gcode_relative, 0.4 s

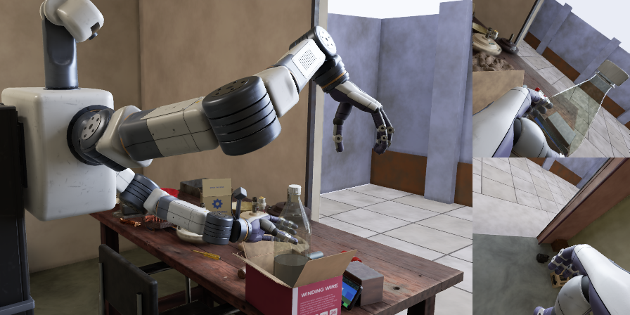R 498 -485 502, 0 0 -100, 76 -65 0, 62, tips 15 8 124, 21 85 125, 4 85 125, -13 87 121, -28 88 109. L 582 -213 218, 70 -66 -29, -69 -72 -1, 79, tips 13 0 125, 20 -94 126, 2 -94 127, -14 -96 123, -28 -94 107. Base. Camera -318 -1124 661, 60 78 -18, 79 -61 1

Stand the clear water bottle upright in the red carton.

T1 G91 G1 X0.0 Y0.0 Z0.0 A0.0 B0.0 C0.0 S62.2
T2 G91 G1 X-0.7 Y0.0 Z-14.9 A0.0 B0.0 C0.0 S64.5
T2 M100 (ring) 0.6 -1.1 0.1
